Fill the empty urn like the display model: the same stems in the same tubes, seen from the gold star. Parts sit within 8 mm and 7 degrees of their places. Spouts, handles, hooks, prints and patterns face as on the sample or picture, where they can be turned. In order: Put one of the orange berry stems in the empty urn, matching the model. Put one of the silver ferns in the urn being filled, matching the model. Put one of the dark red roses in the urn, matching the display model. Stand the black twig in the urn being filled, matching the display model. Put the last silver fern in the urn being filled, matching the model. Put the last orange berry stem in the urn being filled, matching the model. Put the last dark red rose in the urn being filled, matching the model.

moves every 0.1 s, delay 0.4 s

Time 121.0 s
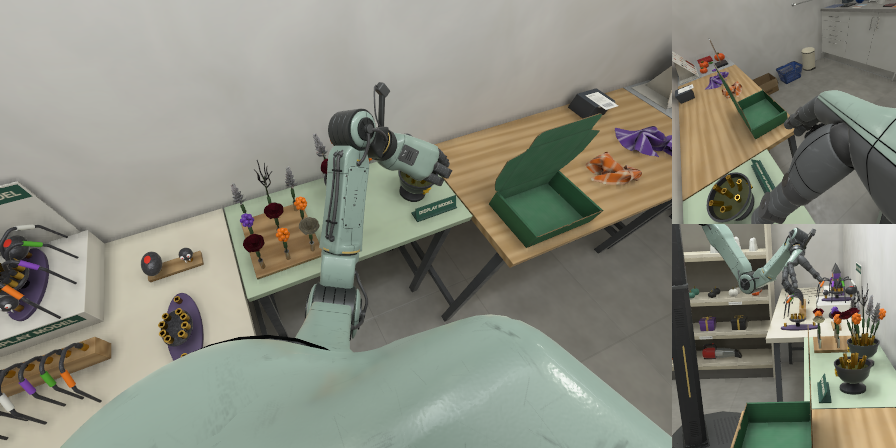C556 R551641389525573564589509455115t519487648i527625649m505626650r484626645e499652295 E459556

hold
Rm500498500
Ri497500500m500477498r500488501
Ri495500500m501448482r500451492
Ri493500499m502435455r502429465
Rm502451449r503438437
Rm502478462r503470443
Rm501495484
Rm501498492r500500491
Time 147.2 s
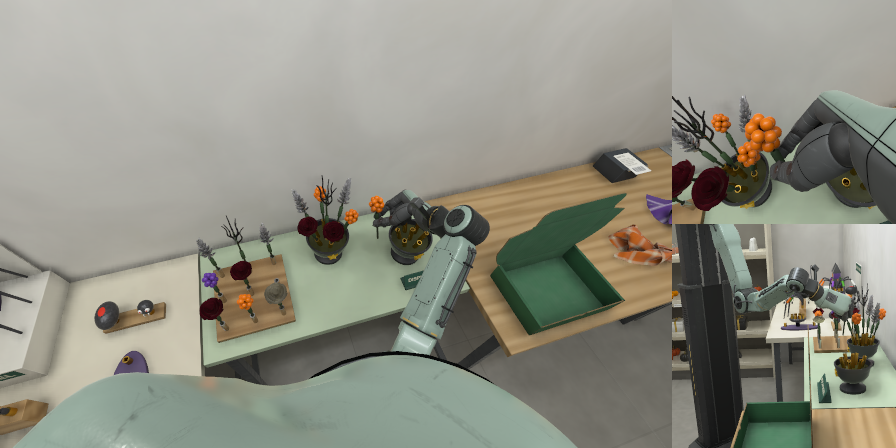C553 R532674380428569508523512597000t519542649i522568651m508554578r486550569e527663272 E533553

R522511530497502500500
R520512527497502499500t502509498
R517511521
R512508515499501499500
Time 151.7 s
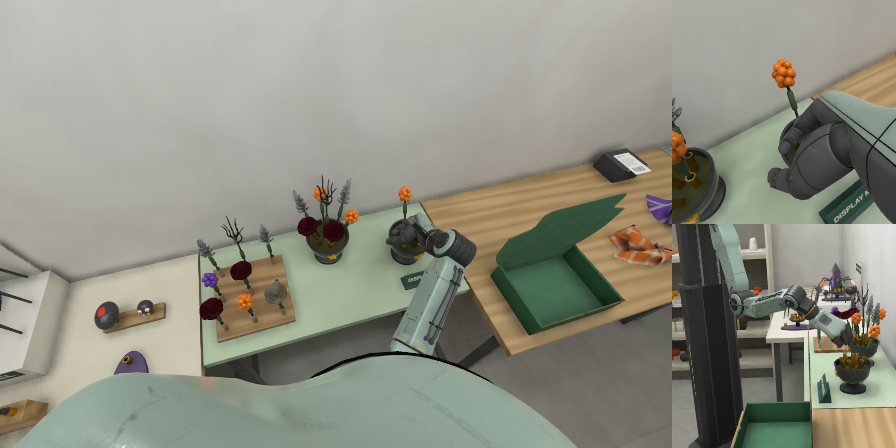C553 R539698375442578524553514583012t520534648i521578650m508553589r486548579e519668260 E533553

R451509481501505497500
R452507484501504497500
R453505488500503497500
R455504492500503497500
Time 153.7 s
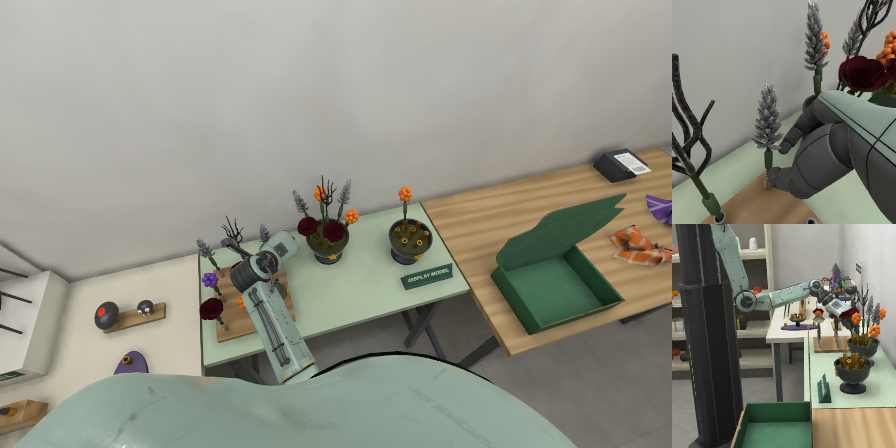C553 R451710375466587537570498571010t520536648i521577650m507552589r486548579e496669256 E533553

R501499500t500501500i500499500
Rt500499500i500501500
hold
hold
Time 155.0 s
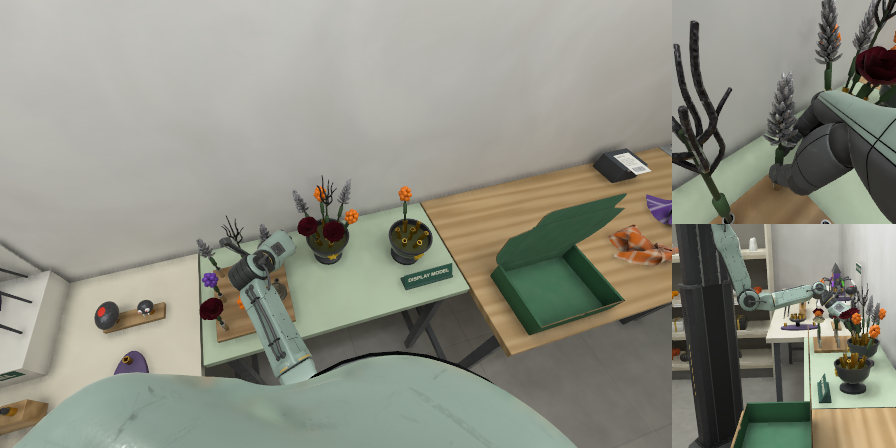C553 R449712377466587537570498571003t520540648i521572650m508552589r486548579e495668258 E533553

R500495500t500506498m500500496r500500496
R500484500i501494498
R500474500m500500496r500500497
R501467499m500500496r500500497
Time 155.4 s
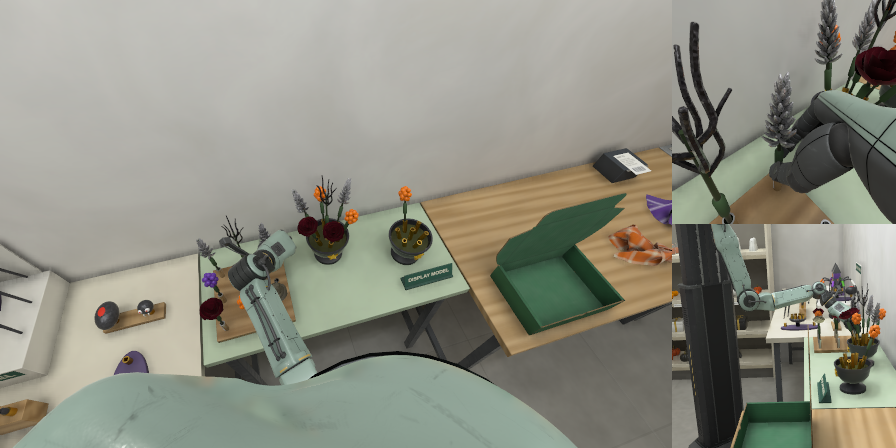C553 R449712377466587537570498571001t520541649i522569651m508552589r486548579e495668258 E533553

R504463495500500498500t501506499r500500497
R511460489499500496500m500500496r500501497
R519461482498500495500
R528465477497501495500m500500496r500501498
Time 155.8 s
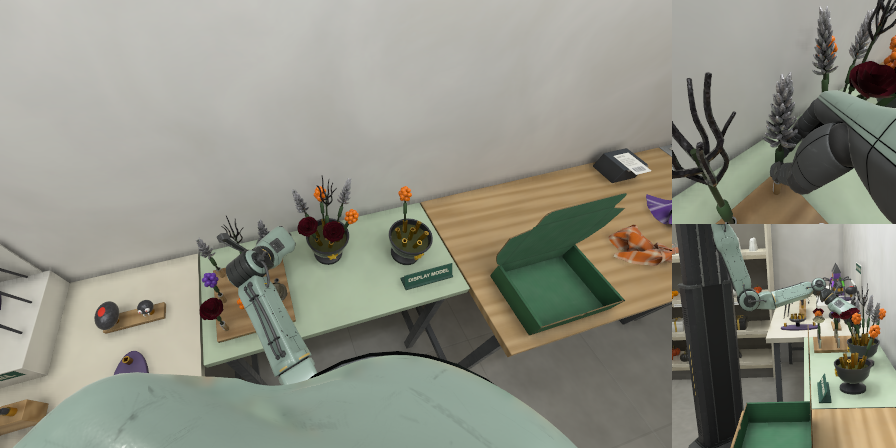C553 R449705377466586537570498571000t519542648i522569650m508553585r486548575e495668258 E533553

R535470475497501494500
R541475476497501494500m500501498r500501498
R546480480497501494500
R549484484497501494500
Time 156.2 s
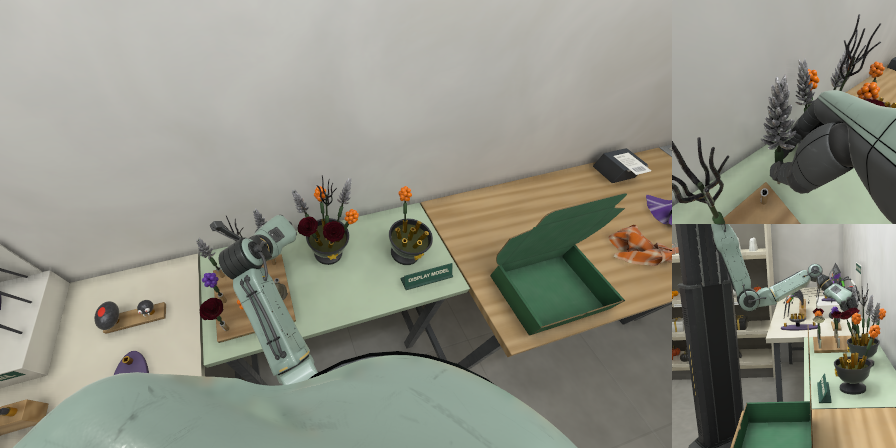C553 R456686371471589536570495571000t519542649i522568650m508553580r486549571e496669256 E533553

R551488489497501495500
R553491495498501495500
R554495502498500495500
R553498509499500495500
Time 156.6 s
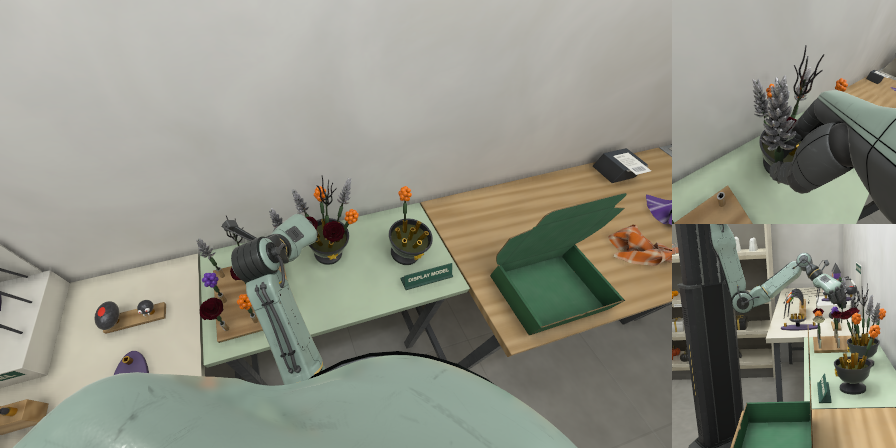C553 R472677362478592533571492570000t519542649i522568650m508554578r486550570e500670252 E533553

R552500515500500496500
R550503520501500496500
R548505525
R545507529502500497500
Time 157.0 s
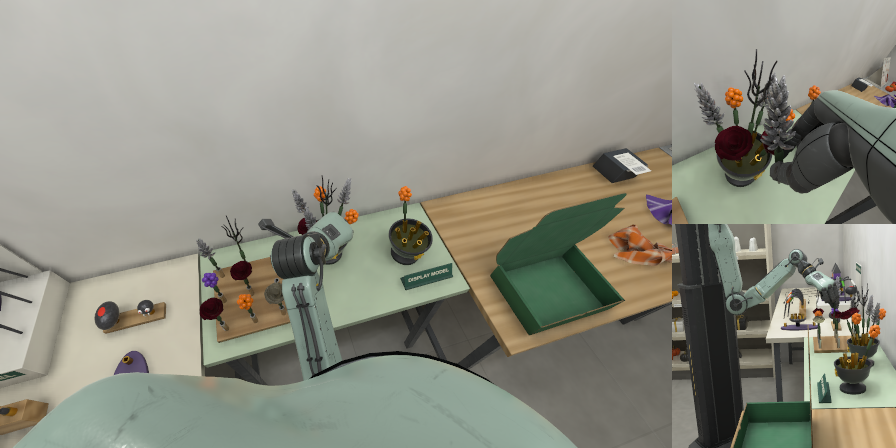C553 R495673359484594530570490570000t519542649i522568650m508554578r486550569e504671249 E533553

R542509533503499497500
R540512536503499498500
R537513536
R533514535503499499500
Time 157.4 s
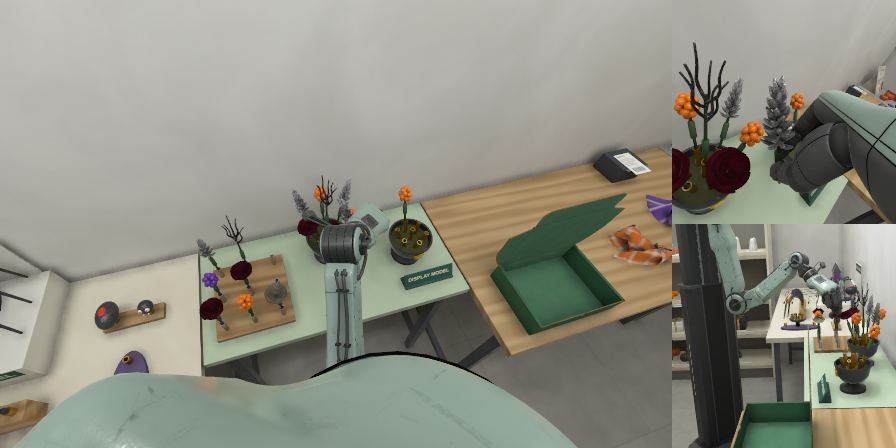C553 R517674368488595529569487571000t519542649i522568650m508554578r486550569e507670253 E533553

R526514529
R518512520502500499500
R510508511t502506498i500495499
hold
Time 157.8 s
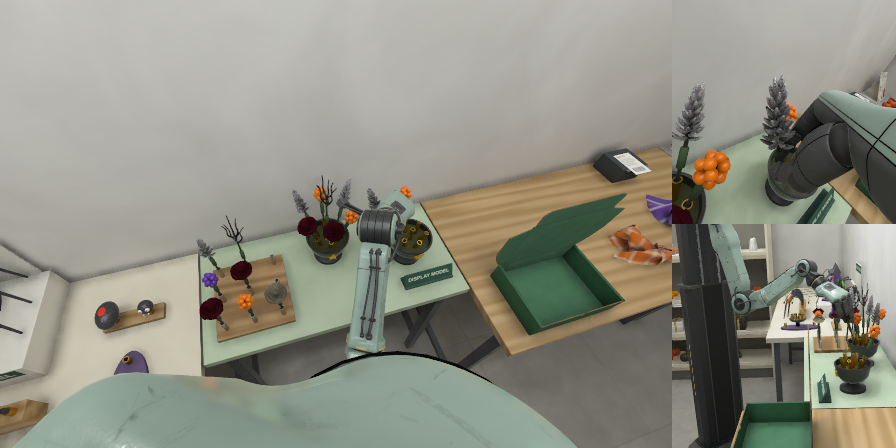C553 R536679385490594532567483572000t519542649i522569650m508554578r486550569e512667266 E533553

hold
hold
hold
R500501500503500499500
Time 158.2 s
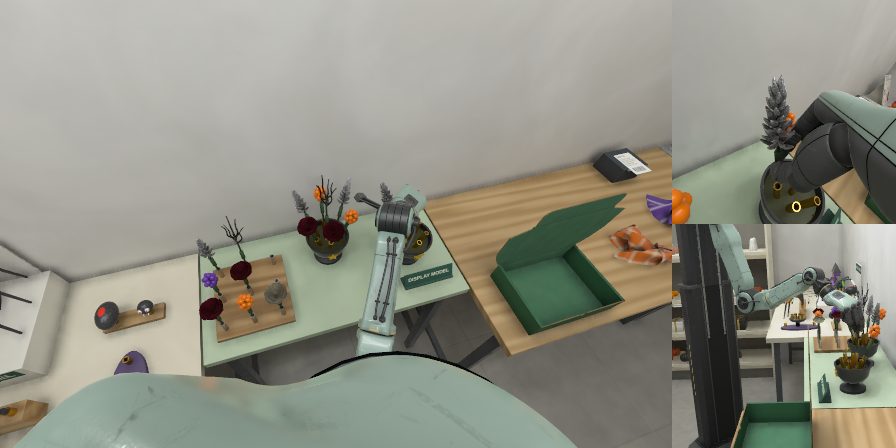C553 R543683392490594533567481572000t520542649i522569650m508554578r486550569e514666269 E533553

R500502500505499499500
R500504499503499499500
R501504499
R502507500
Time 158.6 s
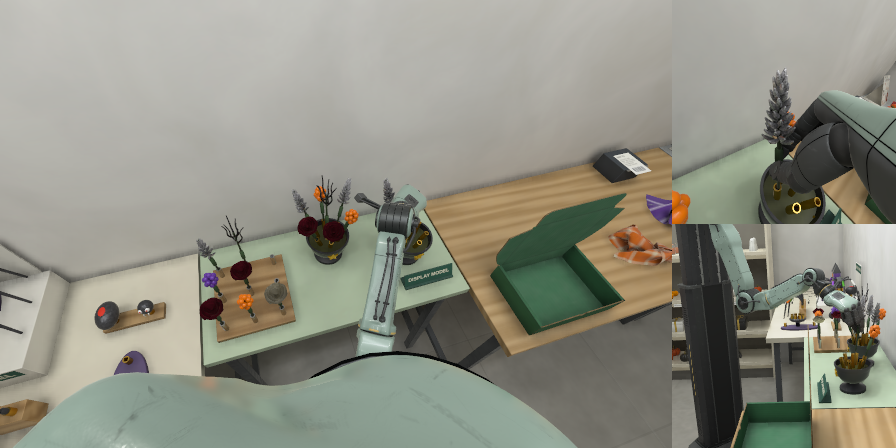C553 R544684392491594534567481572000t520542648i521569650m508554578r486550569e514666269 E533553

R503508500
R501505500
hold
hold
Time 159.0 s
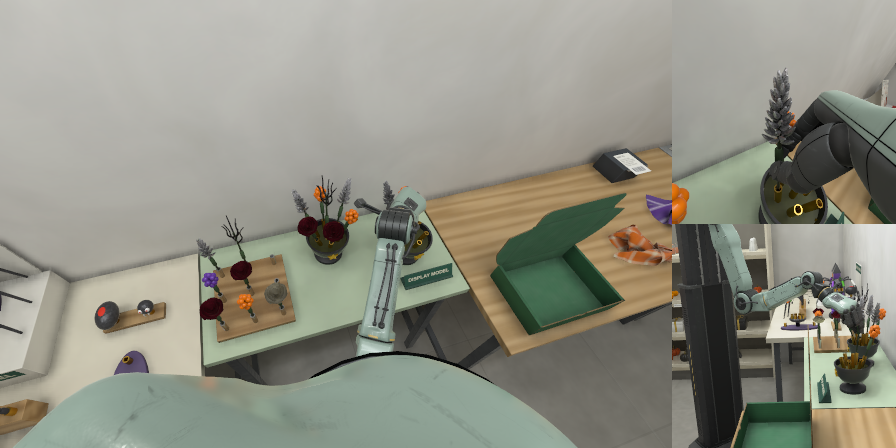C553 R544685392492592538566477572000t520542648i521569650m508554578r486550569e514667266 E533553

hold
R502506499
R505512499
R505515499
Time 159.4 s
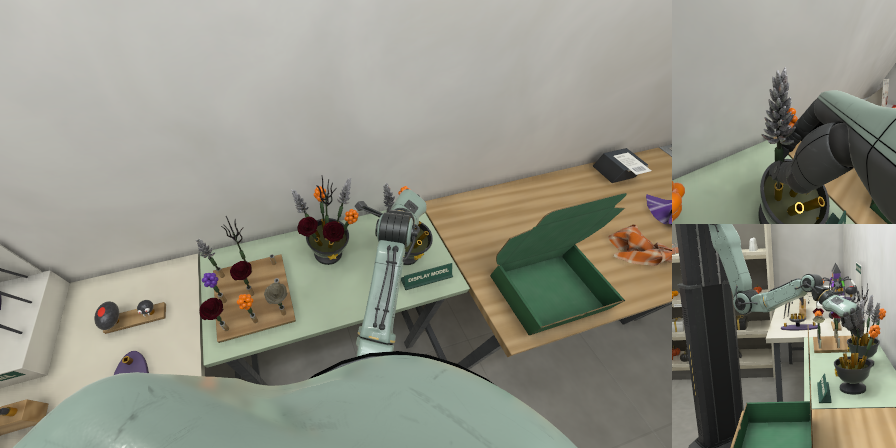C553 R544687392492592538566477572000t520542648i521569650m508554578r486550569e514667266 E533553

R505515499
R504512499
R503507500t501504499i501495498
R502504500t500501500i500498500
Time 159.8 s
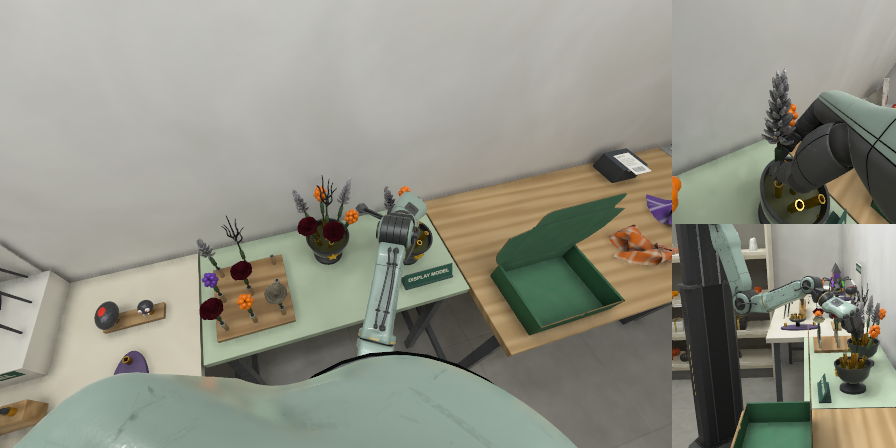C553 R545690392492592538566477572000t520542648i521569650m508554578r486550569e514667265 E533553

R501501499t500499500i500501500
hold
R501499498t500499500i500501500
R504492495t500499500i500502500
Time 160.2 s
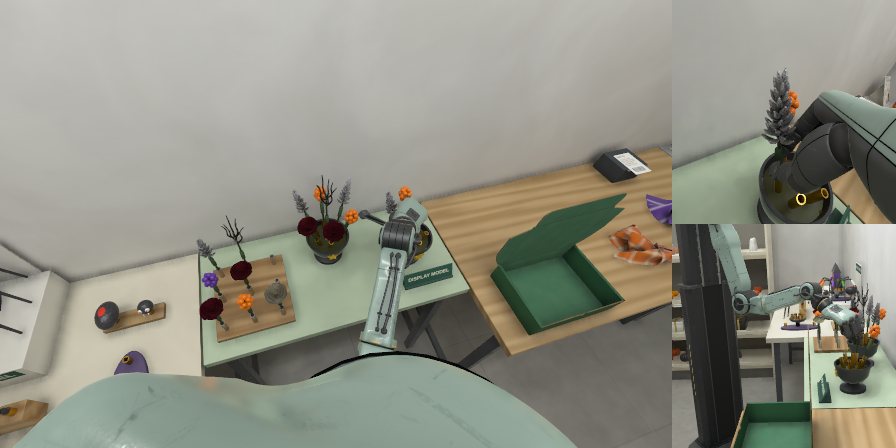C553 R547695392492592538566477572000t521542648i522569650m508554578r486550569e514668264 E533553

R506484491t500497500i499504500
R506478488500499500500t500493500i499508500m500500502r500499503
R504476485500498501500t499494500i499506500r500499506
R495472481499494502500t499497500m500497506r500499507
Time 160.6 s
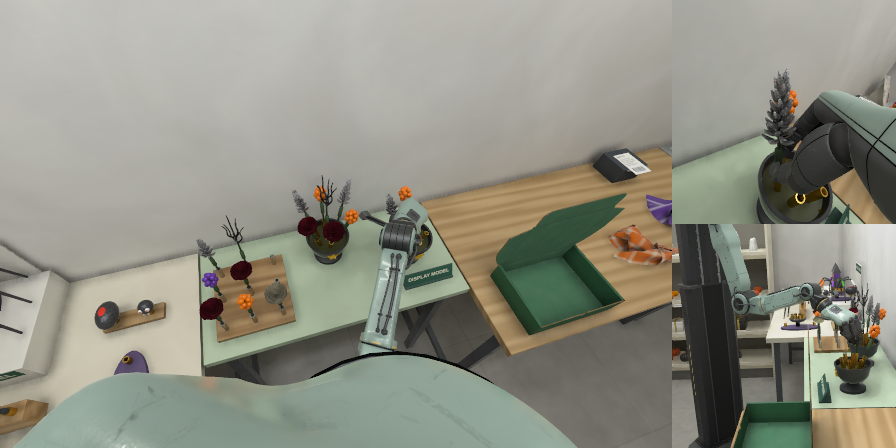C553 R547695391492592538566477572002t520541648i521570651m508554578r486550569e514668263 E533553

R485470478499490503500m500499504r500499506
R474473475499488504500r500499505
R464478474498487505500m500500503
R457483475498486506500m500500503
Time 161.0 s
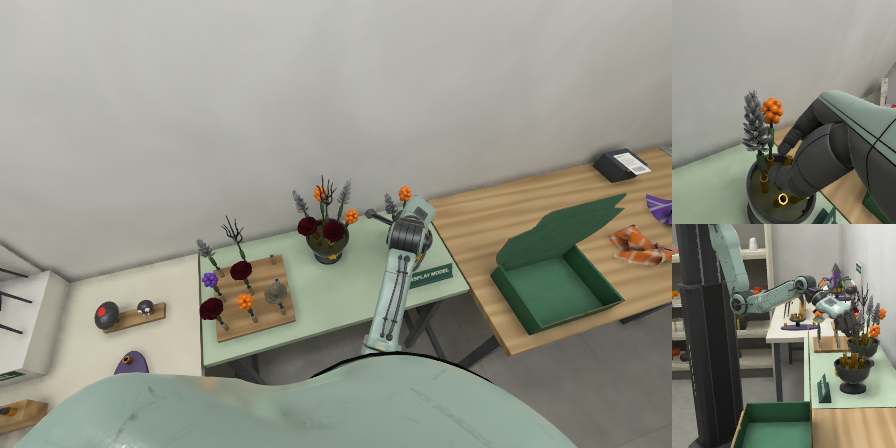C553 R550686386491592538565477572011t520535648i521577651m508554579r486549572e515668261 E533553

R454488478499486506500
R453493480499487505500m500500503
R452497481498487505500m500500503
R451500482498487505500
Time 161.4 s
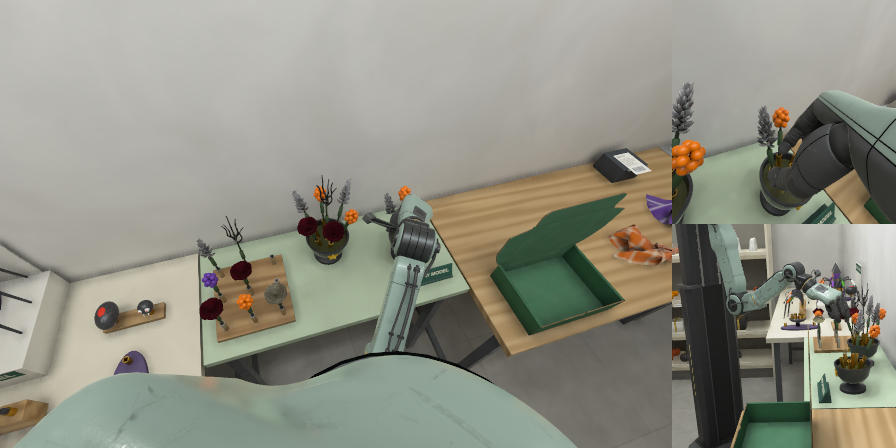C553 R539675375480592534553481582011t519535648i521578651m508552583r486548579e513669256 E533553

R450502484498487505500m500501502
R450504486498487506500
R449507487498486506500
R450511489498487505500
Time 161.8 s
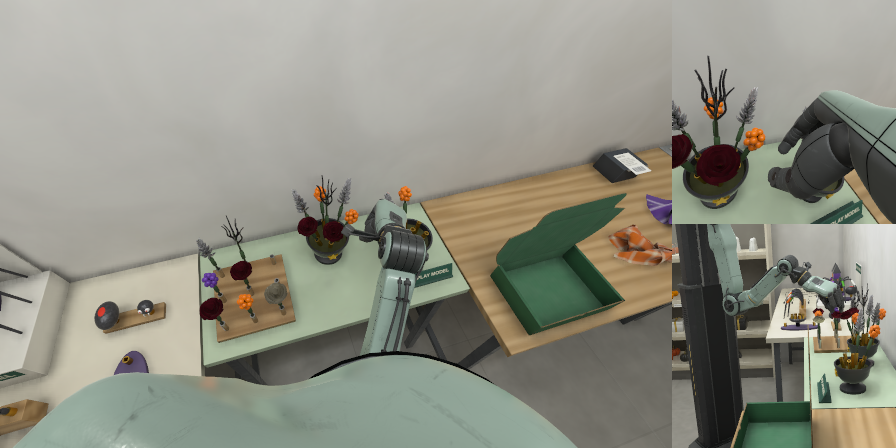C553 R515671365466590527536486592011t519535648i521578651m508552588r486548579e510671248 E533553

R450514491498487505500
R450516493498487506500
R451519494498487506500
R452523496498487505500
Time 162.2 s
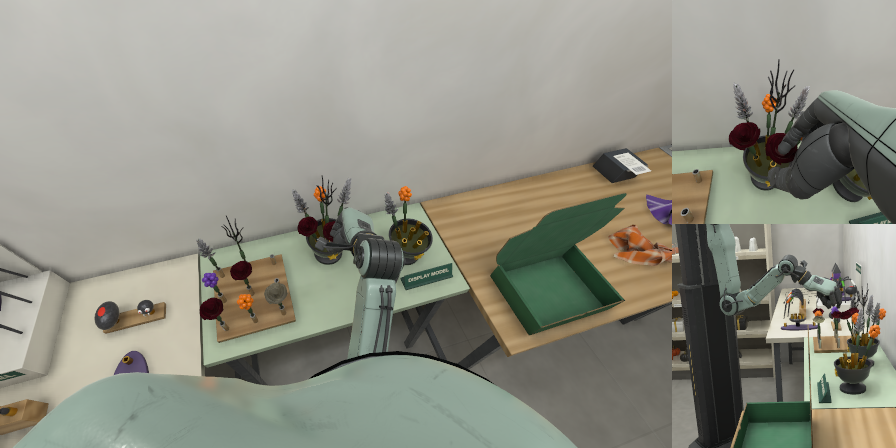C553 R493673358456588517518490598011t519535648i521578651m508553589r486548579e508671244 E533553

R453526498498487506500
R456530500497486506500
R460534501497486506500
R465538503498486506500
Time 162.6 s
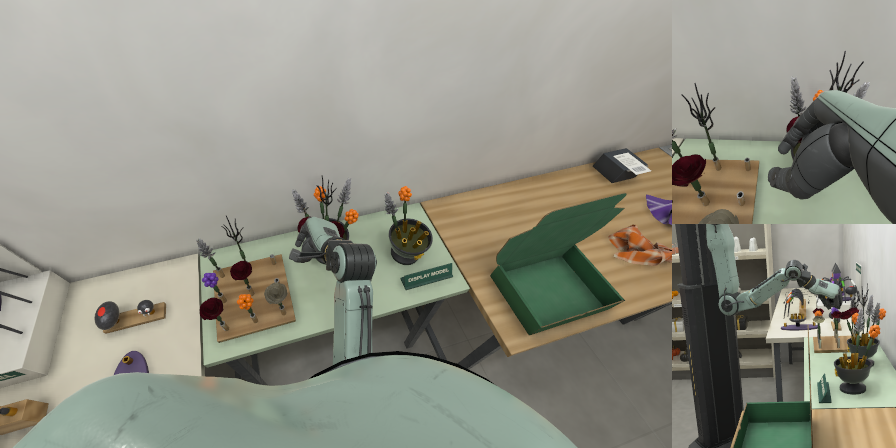C553 R474679355448585506502494600011t519535648i521578651m508553589r486548579e507671243 E533553

R470539503498486506500
R477533501499490505500
R482525499499494503500
R482519496
